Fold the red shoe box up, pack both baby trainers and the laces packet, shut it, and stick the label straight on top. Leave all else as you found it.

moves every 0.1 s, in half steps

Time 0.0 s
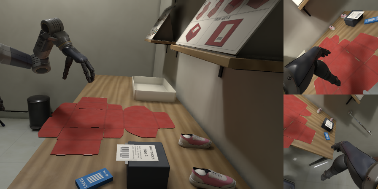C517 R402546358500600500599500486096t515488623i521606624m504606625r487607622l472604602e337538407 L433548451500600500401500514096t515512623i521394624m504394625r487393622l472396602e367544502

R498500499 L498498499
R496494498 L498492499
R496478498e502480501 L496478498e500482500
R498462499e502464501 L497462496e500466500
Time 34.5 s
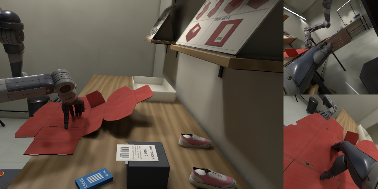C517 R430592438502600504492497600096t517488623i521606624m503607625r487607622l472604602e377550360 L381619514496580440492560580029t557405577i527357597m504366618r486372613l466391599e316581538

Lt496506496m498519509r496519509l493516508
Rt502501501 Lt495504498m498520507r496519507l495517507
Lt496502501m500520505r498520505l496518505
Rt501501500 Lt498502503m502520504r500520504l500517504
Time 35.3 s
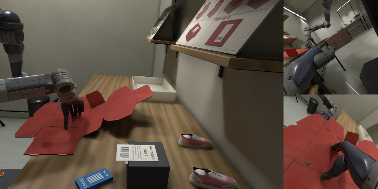C517 R429592438502600504492496600096t516487622i521606624m506606625r487607622l472604602e377550360 L380619514496580440492560580012t549414579i527357597m504418630r484423625l464440612e316581538

Rt502502500 Lt498501502m501519496r503518496l506513497
R495526493495500504500m499494502 Lt498501502m500519494r502518494l503507498
Rt504502500 Lt498501502m500518493r502517493l498502499
Lt498500501m500517491r502516492
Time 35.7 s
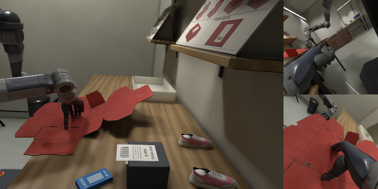C517 R429592437501600503492497600096t515488622i521606624m505607625r487607622l472604602e377550360 L380619514496580440492560580000t547416581i527357597m505443624r488447618l472456609e316581538

Rt505503501 Lm500516490r502515490
Rt505504501m499493502 Lm500515489r502514489
Rt503505501 Lm500514488r502513488l500500499e496492520
Rt503506502 Lt501500499m499512487r502512487l502500500e489480544
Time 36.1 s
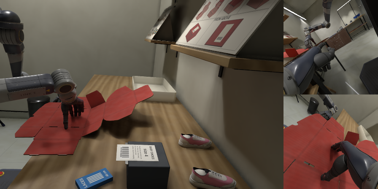C517 R429592437501600503491497600096t516488622i521606624m505607625r487607622l472604602e377550360 L381619514496580440492560580000t546415582i527357597m505464610r490466605l469455609e316580539

Rt503505501m498492502 Lt502500499m501510487r502510487l502502499e489472558
Lt503499498m501507489r501508488l502505498e491468561
Rt503505501 Lt503499497m501503491r500504490l501502499e496464562
Rt503504501 Lt500501500m500501493r500502493l502502498e501462560
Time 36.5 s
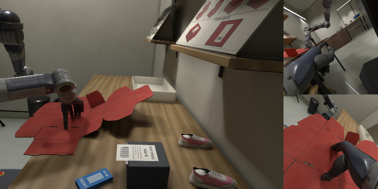C517 R429592437501600503491497600096t515488622i521606624m505607625r487607622l472604602e377550360 L380619514496580440492559580000t548414580i527357597m506474594r492477588l471458608e314573552

Rm498491503 Lt492503506m500500494r500500494l501504497e507460558
Lt487503507m500499494r500499494l501506496e510458556
Lt487502506m500499494r500499495l501507495e511468538
Lt489500503m500499495r500499495l501507495
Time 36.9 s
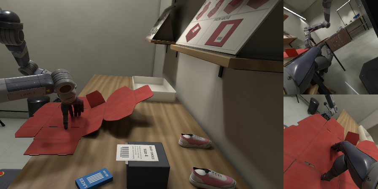C517 R429592437501600503491497600096t515488622i521606624m504607625r487607622l472604602e377550360 L380619514496580440492559580000t537417586i527357597m505473586r492477580l476460605e315565564

Lt492500501m500498495r500498495l500507494
R496526495m498491502 Lt494499500m500498495r500498495l499507495
Lt496499500m500498495r500498495l497504496
Lm500498495r500498495l497503496
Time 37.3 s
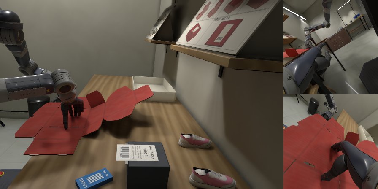C517 R429592437501600503491497600096t515488622i521606624m504607625r487607622l472604602e377550360 L380619514496580440492560580000t528416587i527357597m505471579r492474574l478469597e315565564

Lm500498495r499498495l497502496
Lm500497495r499497496l497502496
Rm499491502 Lm500497495r499497496l498502495
L501500489499500502500m500497496r500497496l498502495
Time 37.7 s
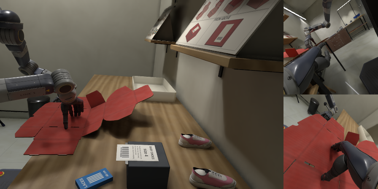C517 R429592437501600503491497600096t515488622i521606624m504607625r487607622l472604602e377550360 L380619514496580440492560580000t527416588i527357597m505467572r491471568l477473590e315565564

L503500474m500497496r500497496l498502495
L506500451m500497496r500497496l499501495
L511498426498500499500m500496496r500497496l499501495e504516484
L512498408m500496496r499496497l499501495e508520482
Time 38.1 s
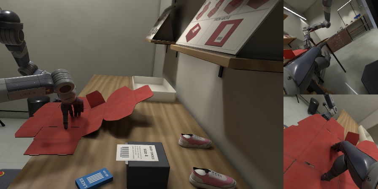C517 R429592437501600503491497600096t515488622i521606624m504607625r487607622l472604602e377550360 L382619504496579439491560579000t527416588i527357597m505463567r491467562l477475583e316567561

L513498402m500497497r499496497l499500495e511522476
L508494411500500504500l499500495e512518479
Rm499490502 L502486426500498509500l500500495e510512485
L495478451499496518500r500499499l500499495
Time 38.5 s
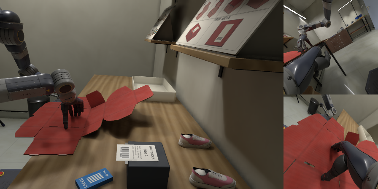C517 R429592437501600503491497600096t515488622i521606624m504607625r487607622l472604602e377550360 L383618485493579439489560579000t527416588i527357597m505460564r490463559l476475576e319571557

L487468477502494526500i499499500l500499495
L482462492503492531500l500499495
L481460497501492535500i499498498l500499495
L483460498501492535500i500498497l500498495
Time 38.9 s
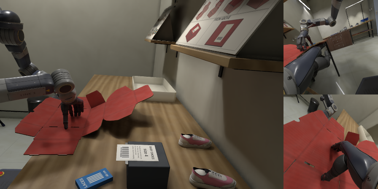C517 R429592437501600503491497600096t515488622i521606624m504607625r487607622l472604602e377550360 L379610482478576439472555579000t527416588i525358599m505460564r490462559l475474569e317568560

L486460497501492535500i502495493l500498496
L488464498500492534500i504495493l500498496e500480521
L489464496498490533500i505495493l500498496e501482519
L490464497500490534500i506495493l501497496
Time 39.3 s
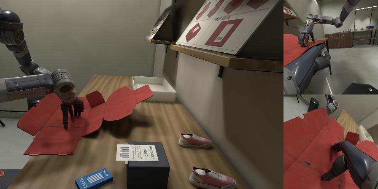C517 R429592437501600503491497600096t515488622i521606624m504607625r487607622l472604602e377550360 L376603481464570438455546577000t527416588i526357598m505460564r490462559l475472564e317564565

L492464498500488532500l501497496
L496464495503484531500i502495493l501497496
L500464496507482529500i499495493l501497496
L503462495508480527500i495495493l500496497
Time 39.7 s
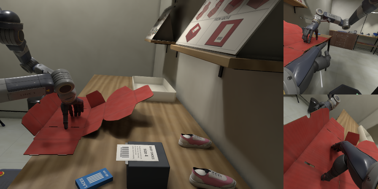C517 R429592437501600503491497600096t515488622i521606624m504607625r487607622l472604602e377550360 L373594480454560434436529571000t527416588i530356596m505460564r490462559l476467558e316560569

L506462494508478527500i492495492l500496497
L507464492509476525500i492495492
Rm500490503 L509470491509476525500i493495492e505462528
L514472492508476527500i497495492e512462527
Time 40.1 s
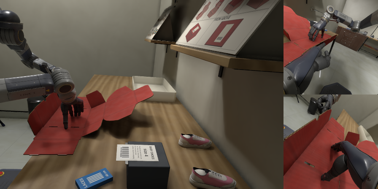C517 R429592437501600503491497600096t515488622i521606624m504607625r487607622l472604602e377550360 L374585478454555431421510561000t527416588i523355596m505460564r490462559l476463555e316552574

L518474492509474525500i501495493
Rt504504501 L523478495513476521500i505495493
L529484498517482514500i508496493
Rm500489502 L537490502523490504500i508496493
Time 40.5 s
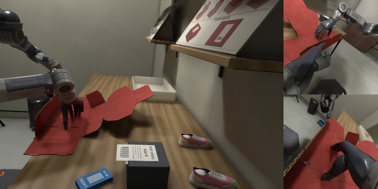C517 R429592437501600503491497600096t515488622i521606624m504607626r487607622l472604602e377550360 L378580477455555429413492549000t527416588i528355595m505460564r490462559l476463555e323543580

L543496505530496496500i506497493
L545500506532500492500i501499498
L543502505532502492500i494501502
L535506503526502494500i487503505e572448498
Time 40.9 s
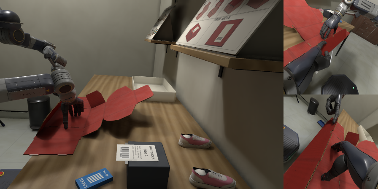C517 R429592437501600503491497600096t515488622i521606624m504607625r487607622l472604602e377550360 L385580478458570442412485546000t527416588i533356594m505460564r490462559l476463555e341530583

L524506502518500496500i486504506
L514506503512500500500i486505506
Li489504504
L496502500498498504500i495500500
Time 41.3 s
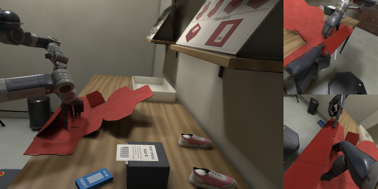C517 R429592437501600503491497600096t515488622i521606624m504607625r487607622l472604602e377550360 L390581479459577451413483546000t527416588i520360601m505460564r490462559l476463555e348525583

L489500499491496504500i502495495
L479498497484496505500i509495494
L469496494474496506500i515496494
L461498492468498508500i515496493
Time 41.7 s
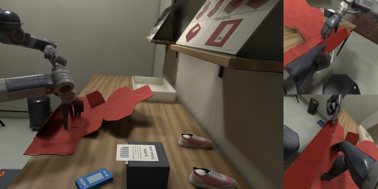C517 R429592437501600503491497600096t515488622i521606624m504607625r487607622l472604602e377550360 L387581479459571443412485545000t527416588i526358599m505460564r490462559l476463555e338532583

L456502492467500507500i511496493
L460508498470506501500i501495493
Rm499489502 L467514507476512494500i490494493
L475522516483516486500i487494492
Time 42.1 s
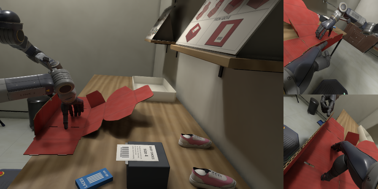C517 R429592437501600503491497600096t515488622i521606624m504607625r487607622l472604602e377550360 L377581478456555429413494550000t527416588i536357597m505460564r490462559l476463555e319546579

L484526525488520480500i487494492
L490528531497520476500i486495492
L492528535505518478500i490496492
L497524539515512481500i499496492e492482510
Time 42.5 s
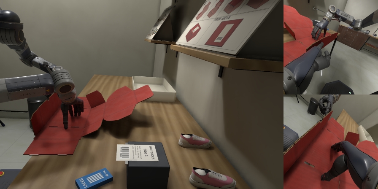C517 R429592437501600503491497600096t515488622i521606624m504607625r487607622l472604602e377550360 L373588485455559433423512563000t527416588i517351589m505460564r490462559l476463555e312551574

L502522542525504484500i511496494e493464521
L504520543531498485500i515497495
L504518543535496487500i514499497
L504518543535494487500i514503502
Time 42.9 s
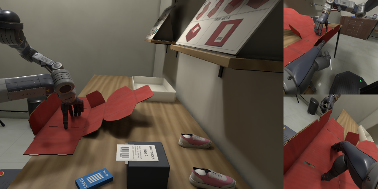C517 R429592437501600503491497600096t515488622i521606624m504606625r487607622l472604602e377550360 L374593495462577449424507565000t527416588i531350587m505460564r490462559l476463555e310542579

L503520540532496488500i502503504
L503516531526496489500i494502504
L502510522518498492500i490501502
Rm500489502 L505504512512500495500i494500501
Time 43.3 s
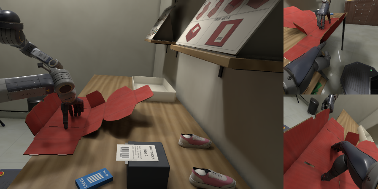C517 R429592437501600503491497600096t515488622i521606624m504606625r487607622l472604602e377550360 L375597503470588463423501564000t527416588i531354594m505460564r490462559l476463555e308535581

L513498505508502498500i497503503
L525494505506508497500
L536490509508510498500
L546488507511514497500e563488514
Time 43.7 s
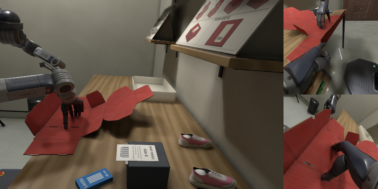C517 R429592437501600503491497600096t515488622i521606624m504607625r487607622l472604602e377550360 L380596506471591471426498567000t527416588i527357597m505460564r490462559l476463555e315534583

L553486504513516493500i499499499e574484511
L556488499511518492500i498498498e577486506
L556490494510520494500i497498499e578492500
L553490486509520496500i497498499
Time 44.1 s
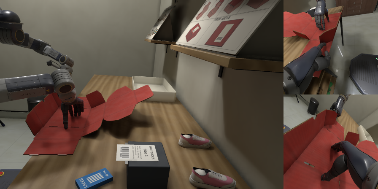C517 R429592437501600503491497600096t515487622i521606624m504606625r487607622l472604602e377550360 L391593507472594483436495577000t527416588i526357598m505460564r490462559l476463555e332531584

L551490478506522497500i497498498
L546490471504526497500i499498497
L543490464501528498500i501495493
L535490458500530500500i504495493
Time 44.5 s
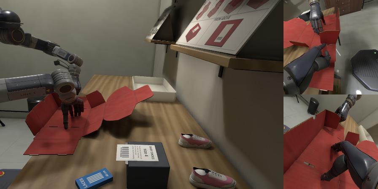C517 R429592437501600503491497600096t515487622i521606624m504606625r487607622l472604602e377550360 L402591501471595491452494588000t527416588i524357598m505460564r490462559l476463555e350531581

L526492453500532500500i506495493
L515496451500532500500i507496493e568498467
L507500454500530500500i505496493e560498467
Rm499489502 L502502463500524500500i502495493e542502473
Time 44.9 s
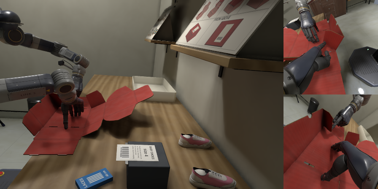C517 R429592437501600503491497600096t515487622i521606624m504606625r487607622l472604602e377550360 L406590493470595498472494596000t527416588i530354593m505460564r490462559l476463555e365532573

L498502474500516500500i498495492e527502480
L499502486500508500500i494495492
Li492501501
Li492508511
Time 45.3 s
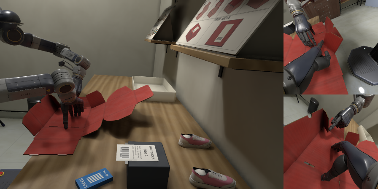C517 R429592437501600503491497600096t515487622i521606624m504606625r487607622l472604602e377550360 L406590488469595500482494598000t527416588i527348585m505460564r490462559l476463555e369532570

Li496512515
Li502513515
Rm499489503 Li508514515
Li512513514
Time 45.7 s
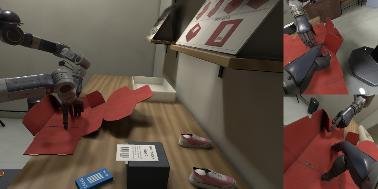C517 R429592437501600503491497600096t515488622i521606624m504607625r487607622l472604602e377550360 L406590487470595499481495598000t527416588i523355594m505460564r490462559l476463555e368532570

Li512513513
Li511515513
Li506515513
Rm499488502 Li499514513
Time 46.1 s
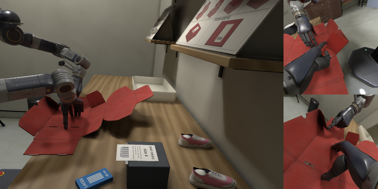C517 R429592437501600503491497600096t515488622i521606624m504607625r487607622l472604602e377550360 L406590487470595498481495598000t527416588i534356595m505460564r490462559l476463555e368532571

Li490507507
Li487493495
Li488487487
Li488487485
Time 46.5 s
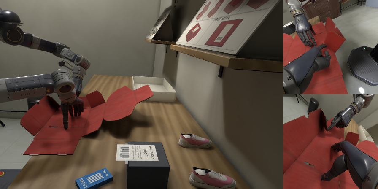C517 R429592437501600503491497600096t515487622i521606624m504606625r487607622l472604602e377550360 L406590488470595500482494598000t527416588i522361602m505460564r490462559l476463555e368532571

Li494488484
Li504490486
Li515495494
Li514503505
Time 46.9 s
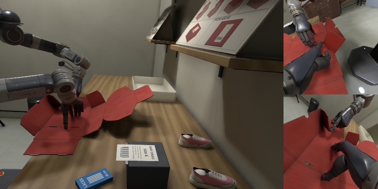C517 R429592437501600503491497600096t515487622i521606624m504606625r487607622l472604602e377550360 L406590488470595500482494598000t527416588i522348584m505460564r490462559l476463555e368532571

Li512513516
Li511514516
Rm500488502 Li506514515
Li499513514
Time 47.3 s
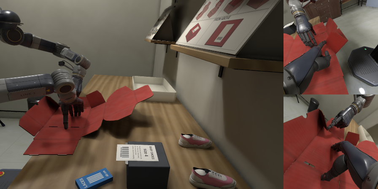C517 R429592437501600503491497600096t515488622i521606624m504606625r487607622l472604602e377550360 L406590487470595499481495598000t527416588i536354593m505460564r490462559l476463555e368532570

Li490513514
Li486508508
Li487498499
Li487490489
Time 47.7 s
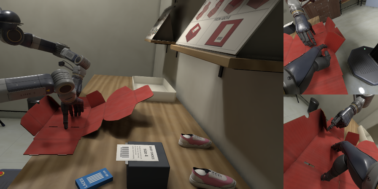C517 R429592437501600503491497600096t515487622i521606624m504606625r487607622l472604602e377550360 L406590488470595500482494598000t527416588i522366607m505460564r490462559l476463555e368532571

Li494487485
Li505488486
Li515490486
Li515494491
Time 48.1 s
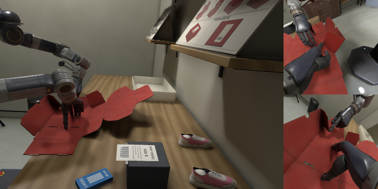C517 R429592437501600503491497600096t515487622i521606624m504606625r487607622l472604602e377550360 L406590488470595500482494598000t527416588i522350589m505460564r490462559l476463555e368532571

Li514499497
Li514501499
Li508502502
Rm499489503 Li498503504
